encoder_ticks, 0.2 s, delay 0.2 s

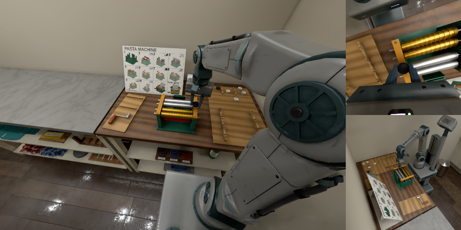R joints 14 1 30 110 0 69 -153, 428 108 146, 0 0 -100, 18 98 0, 29. Torso joints 389. Base. Camera 1 161 537, 65 9 -75, 14 -99 0
2204,2059,2393,3300,2044,2836,311,29,389,0,0,2048

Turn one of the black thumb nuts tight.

2203,2058,2390,3301,2045,2834,384,0,389,0,0,2048
